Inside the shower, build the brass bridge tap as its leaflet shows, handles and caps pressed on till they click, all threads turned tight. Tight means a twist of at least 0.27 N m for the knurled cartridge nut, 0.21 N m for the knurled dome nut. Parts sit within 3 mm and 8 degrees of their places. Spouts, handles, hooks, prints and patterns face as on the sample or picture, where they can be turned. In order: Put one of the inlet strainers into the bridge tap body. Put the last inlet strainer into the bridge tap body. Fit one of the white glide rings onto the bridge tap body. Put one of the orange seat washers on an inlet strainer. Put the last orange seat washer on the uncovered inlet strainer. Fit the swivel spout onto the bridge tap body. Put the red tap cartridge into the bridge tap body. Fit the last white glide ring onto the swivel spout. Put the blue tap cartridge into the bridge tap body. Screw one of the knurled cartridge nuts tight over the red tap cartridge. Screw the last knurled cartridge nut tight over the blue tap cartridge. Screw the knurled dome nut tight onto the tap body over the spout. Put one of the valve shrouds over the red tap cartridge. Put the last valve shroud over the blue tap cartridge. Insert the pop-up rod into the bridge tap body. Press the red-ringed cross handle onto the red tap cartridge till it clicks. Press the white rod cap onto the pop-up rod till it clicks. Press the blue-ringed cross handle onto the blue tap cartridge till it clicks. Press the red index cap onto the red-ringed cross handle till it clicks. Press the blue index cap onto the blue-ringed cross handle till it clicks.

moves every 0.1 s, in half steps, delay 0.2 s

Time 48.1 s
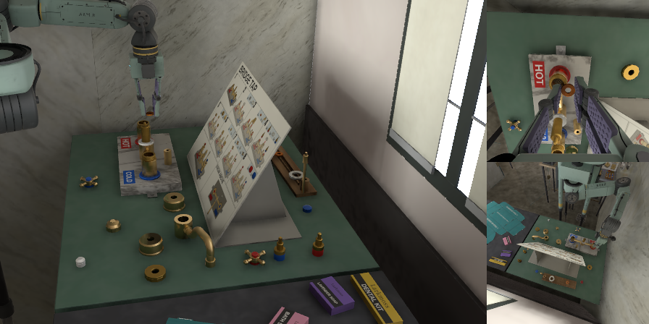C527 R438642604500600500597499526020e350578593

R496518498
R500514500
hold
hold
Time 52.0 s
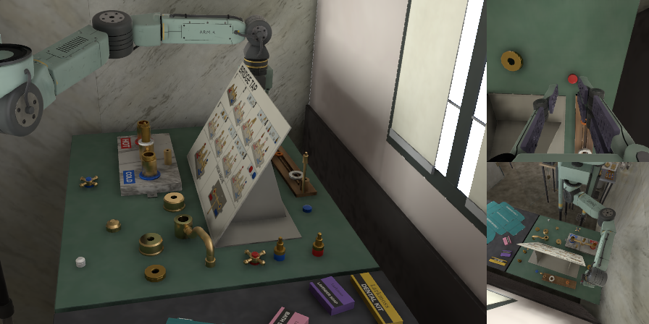C527 R512652613499600500597501526031e425590593

R547500422
R533506443
R520514465
R509518484
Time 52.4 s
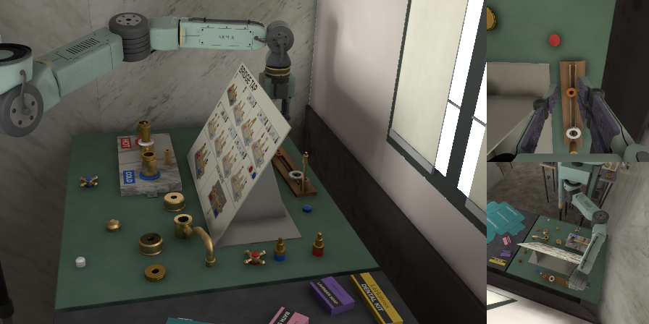C527 R525651596500600500597500525031e435589587

R502520494
hold
hold
R500500500
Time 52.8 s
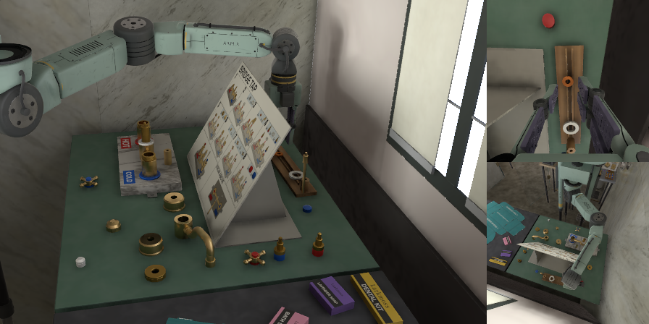C527 R527654592500600500597500525031e437591586

hold
hold
Re502474494
Re505450486
Re507440480
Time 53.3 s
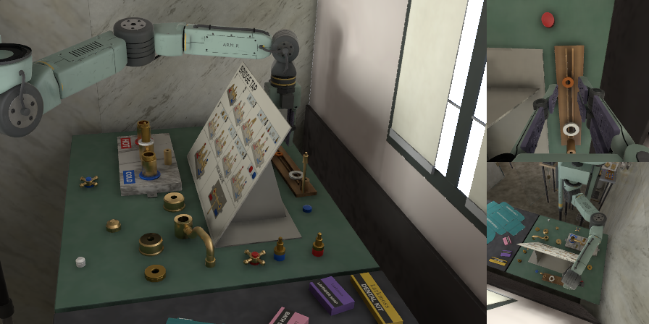C527 R527655592500600500597500525031e437592586

Re509448478
Re509450476
R500500500e513452473
Re513452469
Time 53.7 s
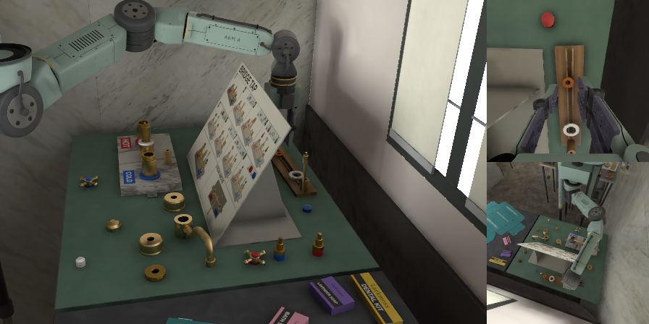C527 R527655592500600500597500525031e438581583

Re515458467
Re518462465
Re518466465
Re518468463
